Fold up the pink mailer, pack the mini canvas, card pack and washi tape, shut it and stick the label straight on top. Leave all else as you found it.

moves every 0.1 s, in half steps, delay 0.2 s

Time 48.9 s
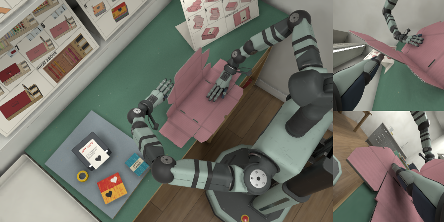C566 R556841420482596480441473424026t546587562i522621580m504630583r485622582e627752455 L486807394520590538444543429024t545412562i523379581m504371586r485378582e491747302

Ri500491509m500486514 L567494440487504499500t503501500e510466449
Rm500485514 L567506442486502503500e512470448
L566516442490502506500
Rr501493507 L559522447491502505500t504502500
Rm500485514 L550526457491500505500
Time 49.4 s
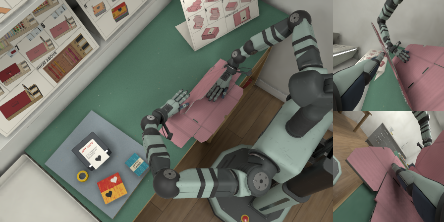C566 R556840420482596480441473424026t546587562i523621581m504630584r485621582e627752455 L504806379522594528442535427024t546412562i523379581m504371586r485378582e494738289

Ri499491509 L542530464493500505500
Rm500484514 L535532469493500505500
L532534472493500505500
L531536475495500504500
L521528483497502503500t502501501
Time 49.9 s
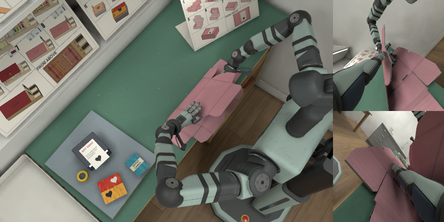C566 R555840420482596480441473424025t546587562i523620581m504629585r485621582e627752455 L514814369517596522440528425025t548413562i523379581m504371586r485378582e496736284

Rr500494506 L510514492t502501501
Rm500484515
hold
L500498500
Rr501494505 L486482514502500499500
L466458533507500495500
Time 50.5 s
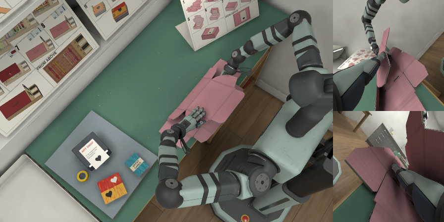C566 R555840420482596480441473424025t546587562i522620581m504630585r485621582e627752455 L517818367517597520440526425025t547413562i523379581m504371586r485378582e495737283

L446448549509500495500t500501501
Rm500483515r501493507 L436454557510500494500
Ri500491508r501494506 L431468561510498494500t495500503
L426482563510496494500t492498504
Rm500483515r501494507 L423494567509496496500t488497506
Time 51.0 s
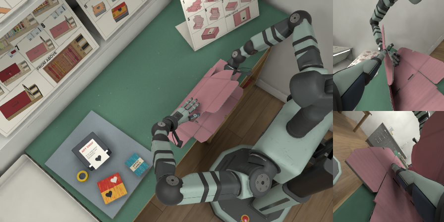C566 R556840420482596480441473424025t546587562i522620582m503630585r485621582e627752455 L507807376522594527440534428028t558416558i523379581m504371586r485378582e494737289

L423506567510494498500t486497508
Rr501494506 L425520568512492504500t484497510
Ri500492508m500482515r501495505 L430530564513490510500t484498509
R510500505r501496504 L438522524504488509500t485498507
R512462504510504487500 L444508466493486505500t486498506
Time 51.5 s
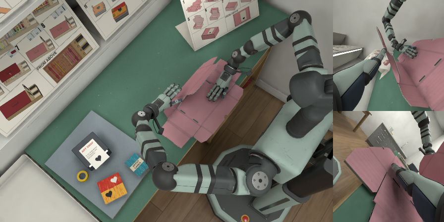C566 R555840420482596480441473424025t546587562i523620582m504629585r485621583e627752455 L487805392523590537443544430027t555415559i523379581m504371586r485378582e491747303

R514436509510512487500m500484513 L443496426488484502500t488499505
R518424512508522493500i500502499m500488509r499502498 L447490409487486501500t490500503
R520426518507530495500i500506494m500505497r499504496 L458490409487484501500e505482442
R521432522505532496500i500506494m500511492r499504496 L473494414486480501500t503500499e511478435
R519434522503532497500i500505495m500512491 L503500424486474501500t508500497
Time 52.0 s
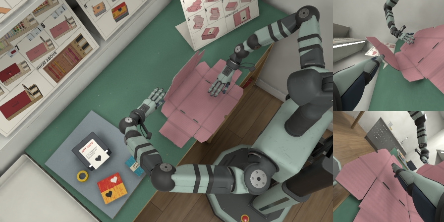C566 R558827423485598485431479430014t546587562i522615588m504611600r486618586e640743452 L472806380517592534451538421024t536412566i522379581m504371586r485378582e492744292

R519432522503530497500m500508493 L534506438486470501500t506500497
R516452513501522497500m500506494 L557510448486468503500t507501498
R508480505m500504495r500500499 L565510451484468504500t505501498
R503498501m500503496 L565512451484468504500t505501499
L565512453486468503500
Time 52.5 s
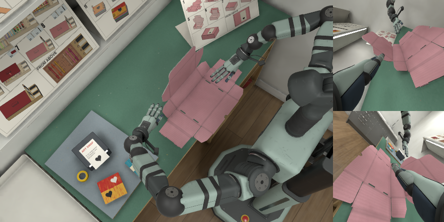C566 R562813428485598491416483449024t546587562i522621581m503627588r485621582e654742449 L478808362509596526473527408024t543412563i522379581m504371586r485378582e499737271

L565512453489468504500
L565510453487468505500e531528436
L548506464491476504500
L521502483
hold
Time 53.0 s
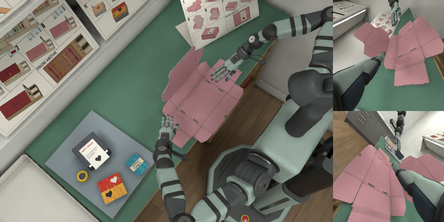C566 R562813428485599491416483449025t546587562i522621581m503629585r485621582e653742449 L495811350500599515500515401025t547413563i523379581m504371586r485378582e507743254

hold
hold
hold
hold
R504498499
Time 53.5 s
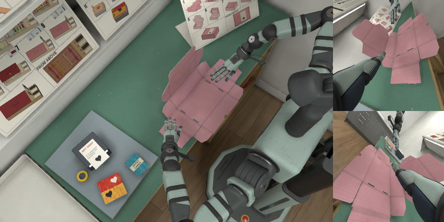C566 R562813428485599491416483449025t546587562i522621581m503629585r485621582e653742449 L496811350499599514502514401025t547413563i523379581m504371586r485378582e508743254

R504498499
hold
L503498497
hold
R502498499
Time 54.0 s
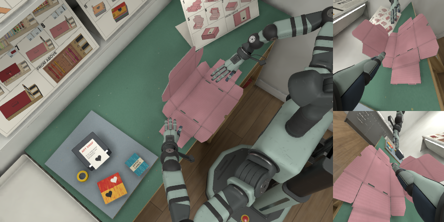C566 R563813428485599491416483449025t546587562i522621581m503629585r485621582e654742449 L496811349499599514502514401025t547413563i523379581m504371586r485378582e508743254

R502488499e499492503 L502488499e498482505
R502474499e499478503 L502472499e498466505
R502458499e498460501 L502458499e498454505
R502448499e499452498 L501448497e501452502
R501444497e499452498 L501444497e501452502
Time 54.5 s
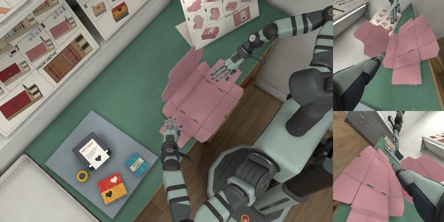C566 R563809428485599491416483449025t546587562i522621581m503629585r485621582e654738449 L496807349499599515502515401025t547413563i523379581m504371586r485378582e508737254

R501448497e500454500 L501448497e499454503
R502452499e498452501 L502452499e497452503
R502456499e498452501 L502456499e497452503
R502454499e498452501 L502454499e497452503
R502458499e496454501 L502458499e497454503
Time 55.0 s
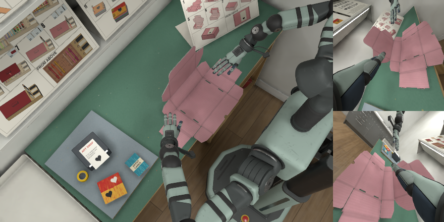C566 R563795428485599491416483449025t546587562i522621581m503629585r485621582e654725449 L496794349499599514502514401025t547413563i523379581m504371586r485378582e508725253

R502466499e494458502 L501466497e496458506
R502484499 L501484497e497476503
Le499490503
hold
hold
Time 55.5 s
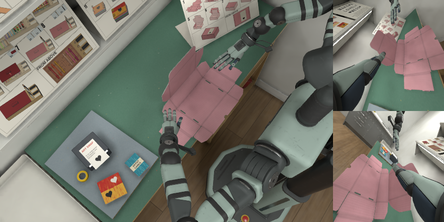C566 R563788428485599491416483449025t546587562i522621581m503629585r485621582e654718449 L496786349499599515502515401025t547413563i523379581m504371586r485378582e508717254

hold
hold
B493499500
B479496501
L507496495500500500500 B463492501
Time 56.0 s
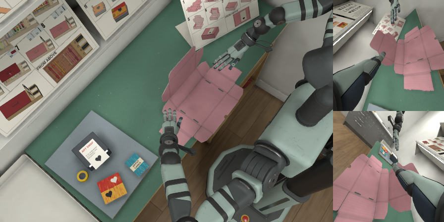C566 R563788428486599491416483449025t546587562i522621581m503629585r485621582e655718449 L496786349499599514502514401025t547413563i523379581m504371586r485378582e508717253

B453490502
B452490502
B460492501
B476495500
hold
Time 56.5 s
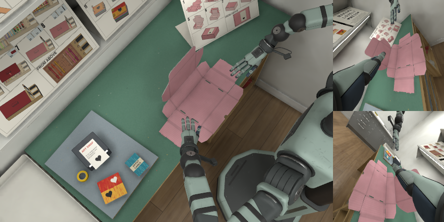C566 R584787417484598491416482448025t546587562i522621581m503629585r485621582e674718439 L518785337499599515502515401025t547413563i523379581m504371586r485378582e528717243

hold
hold
hold
hold
hold
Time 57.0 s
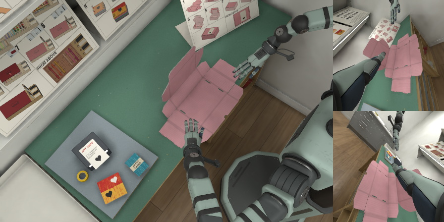C566 R583788418486599491416483448025t546587562i522621581m503629585r485621582e675718438 L517787338500599514503514401025t547413563i523379581m504371586r485378582e530717242

L502498499
hold
hold
hold
hold
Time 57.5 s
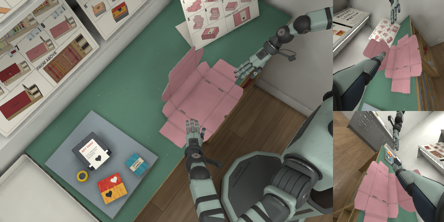C566 R584788417486599491416483448025t546587562i522621581m503629585r485621582e675718438 L517786338500599514503514401025t547413563i523379581m504371586r485378582e530717242

Lt501502502i497508508m500502502r500501501
Lt500511508i492530522m499536519r500515511
Lt495523511i491557525m500576509r503558517
Lt485533508i495567515m501583478r505582491
Lt475538498i500553502m502554459r506567461
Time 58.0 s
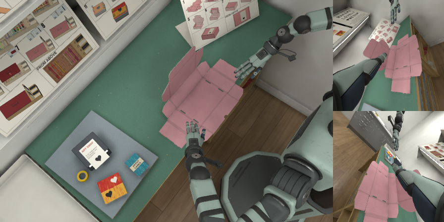C566 R584788417485599491416483448025t546587562i522621581m503629585r485621582e675718438 L518786338499599514503514401001t545423571i515408602m503409605r486400596e530717242

Li502528496r503531458
Lt486517495i501509498
Lt495506498i500503499m500501495
Lt498503498r500500498
Rt502498502i497492508m500495505r500500501 Lt499502499i500501500
